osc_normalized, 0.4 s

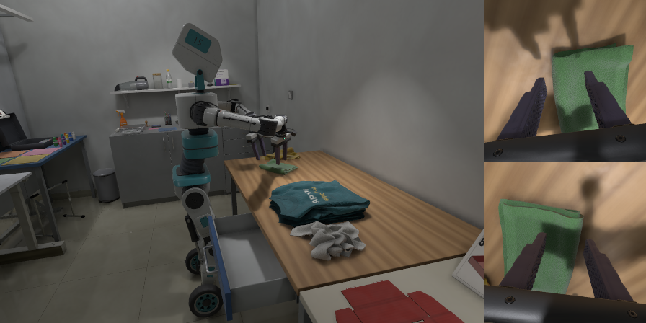R 509 -77 892, 9 21 -97, -85 -49 -19, 54. L 427 62 891, 23 -1 -97, 83 52 19, 54. Base. Camera -79 -1556 1381, 22 93 -29, 97 -24 -5

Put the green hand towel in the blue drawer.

[0.031, 0.024, -0.195, 0.014, -0.016, -0.036, 0.15, 0.069, 0.000, -0.186, -0.007, -0.005, -0.047, 0.15, 0.000, 0.000, 0.000]
